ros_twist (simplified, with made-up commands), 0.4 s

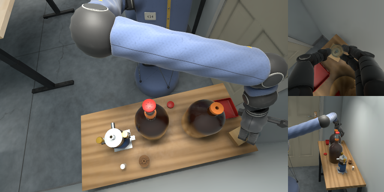R 820 332 134, 31 36 -88, 76 -65 0, 26, tips 0 -25 176, 15 24 178, -15 23 178. Base. Camera 873 -78 753, -39 -6 -92, 5 99 -9

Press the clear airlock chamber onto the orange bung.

twist: {linear: {x: 0.000, y: 0.000, z: 0.028}, angular: {x: 0.00, y: 0.00, z: 0.00}}
gripper: {position: 0.011}
thumb: {thumb_x: 0.000, thumb_y: 0.005, thumb_z: -0.003}
index: {index_x: 0.000, index_y: -0.003, index_z: -0.002}
middle: {middle_x: 0.000, middle_y: -0.004, middle_z: -0.002}
cmd_vel: {linear: {x: 0.000, y: 0.000}, angular: {z: 0.000}}
